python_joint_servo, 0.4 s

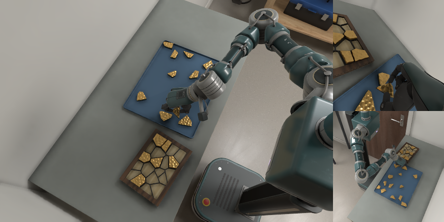R joints 64 51 -84 132 36 -73 64, 438 -56 913, 0 0 -100, 94 35 0, 14, tips 17 26 107, 18 66 108, 6 45 63, -10 43 56, -22 42 51. Torso joints 711. Base. Camera 299 309 1759, 19 -38 -91, -89 -45 0
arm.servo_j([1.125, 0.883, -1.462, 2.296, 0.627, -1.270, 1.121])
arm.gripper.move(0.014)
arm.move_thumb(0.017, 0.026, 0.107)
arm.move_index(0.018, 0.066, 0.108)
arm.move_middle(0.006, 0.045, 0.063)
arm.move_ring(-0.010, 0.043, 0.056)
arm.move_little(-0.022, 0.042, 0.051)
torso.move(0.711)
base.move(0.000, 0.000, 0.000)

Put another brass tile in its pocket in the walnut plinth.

arm.servo_j([1.087, 0.373, -1.513, 2.234, 0.475, -1.791, 1.569])
arm.gripper.move(0.000)
arm.move_thumb(0.017, 0.034, 0.103)
arm.move_index(0.019, 0.057, 0.104)
arm.move_middle(0.007, 0.045, 0.063)
arm.move_ring(-0.010, 0.044, 0.056)
arm.move_little(-0.022, 0.042, 0.050)
torso.move(0.710)
